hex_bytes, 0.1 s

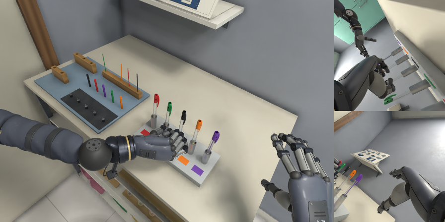R 257 372 215, -6 42 90, -3 -91 42, 96, tips 15 -12 123, 21 106 124, 4 106 125, -13 107 122, -28 104 102. L 65 442 339, 56 10 82, -83 0 56, 7, tips 18 -31 106, 18 -63 108, 6 -43 74, -9 -40 66, -21 -39 59. Base. Camera 553, 6 72 69, 100 -8 0

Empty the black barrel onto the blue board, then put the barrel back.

800800800800800800000800800800800800800800800800800800800800800800800800800800800800EC1800800800800800800800800800800800800800800800800800800
